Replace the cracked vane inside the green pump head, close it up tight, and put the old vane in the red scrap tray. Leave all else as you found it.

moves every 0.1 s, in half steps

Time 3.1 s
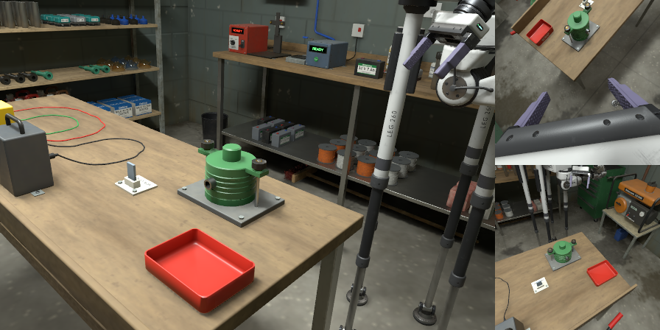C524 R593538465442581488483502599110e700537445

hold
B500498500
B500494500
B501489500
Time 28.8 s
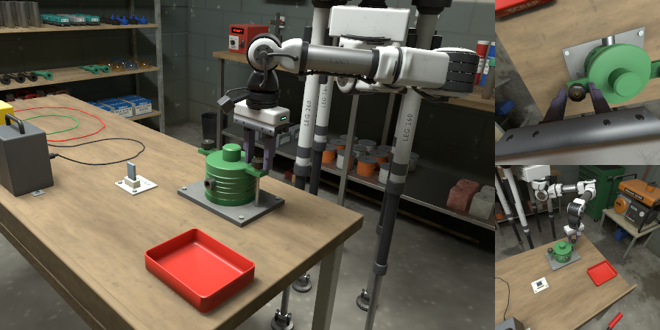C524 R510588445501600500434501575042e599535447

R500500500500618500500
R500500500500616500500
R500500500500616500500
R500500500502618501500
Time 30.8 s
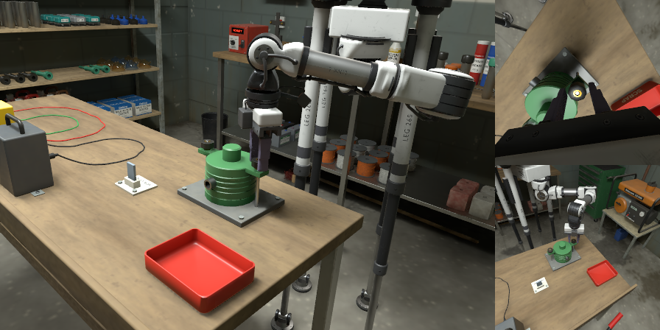C524 R510589445500600500531500405042e599544445

hold
R500500500
hold
hold
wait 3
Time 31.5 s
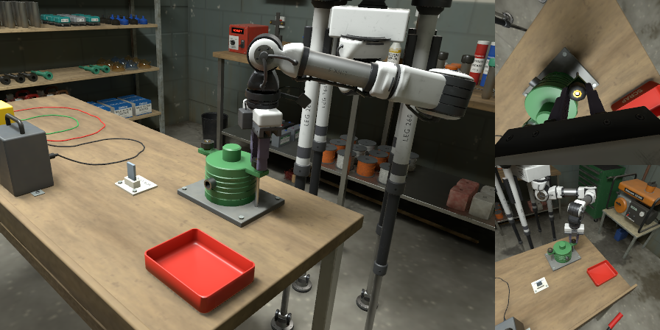C524 R510589445500600500531500405030e599545445

R500498500500454500500
R500498500498408499500
R500498500498384499500
R500498500500382500500
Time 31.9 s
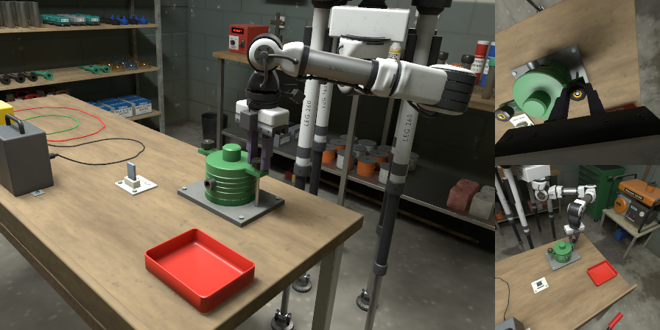C524 R510589445500600500574500432030e599542445

R500500500500382500500
R499500502500384500500
R497500501500384500500
R497500501500382500500
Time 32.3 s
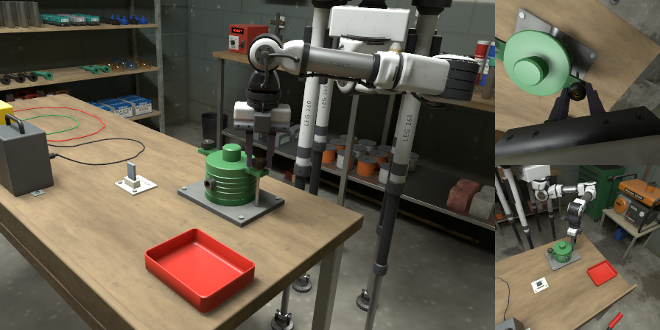C524 R511589445500600500600500509030e600537446

R497500501500382500500
R497500501501382498500
R497500501500382500500
R497500503500382500500
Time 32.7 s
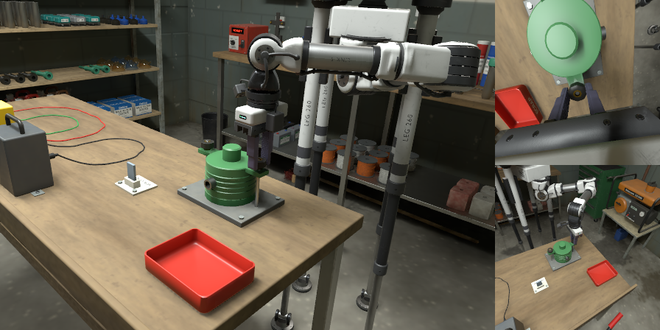C524 R511588445501600500560500580030e600531448

R497500503500384500500
R495500502500384500500
R495500502500384500500
R496500500500382500500e496484505
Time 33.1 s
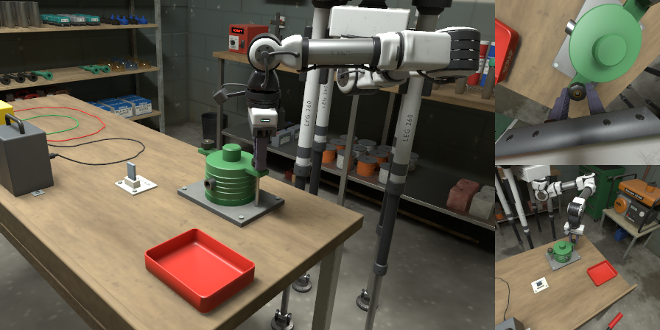C524 R511588445501600500481500598030e600525449

R496500500500382500500e500498500
R496500500500382500500
R496500500499382502500e498504499
R496500500500382500500e498504499
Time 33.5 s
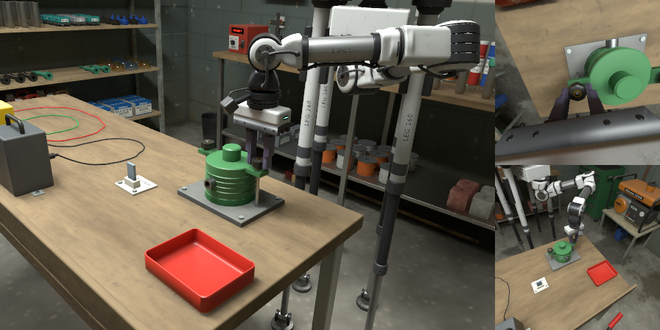C524 R511588445501600500414500552030e600524450

R496500500500384500500e497496501
R496500500498384499500e499504497
R496500500498382499500
R496500500500382500500e498502499
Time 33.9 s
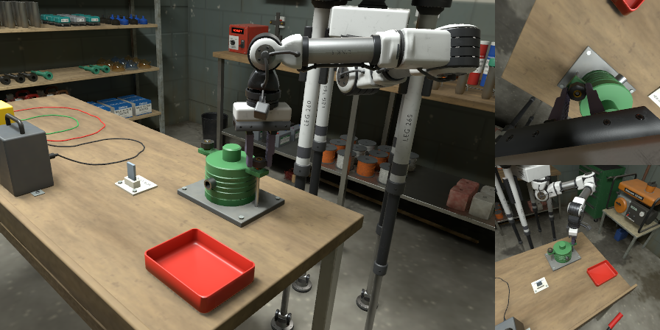C524 R511588445500600500404500472030e600524450

R498500499500382500500e496504498
R497500501500390500511
R497500501500428500500
hold
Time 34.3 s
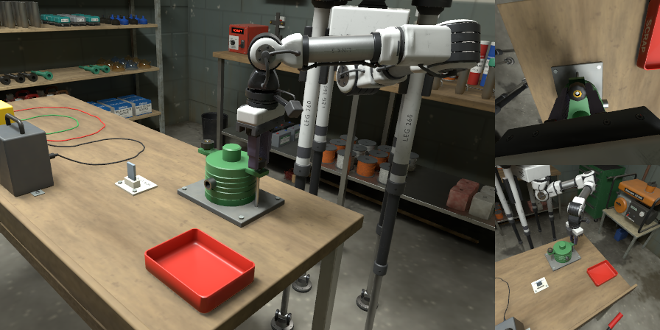C524 R510588445500600500446500416034e600522450

hold
R501500498500508500500
R501500498500544500500
R500500500500586500500e500532489
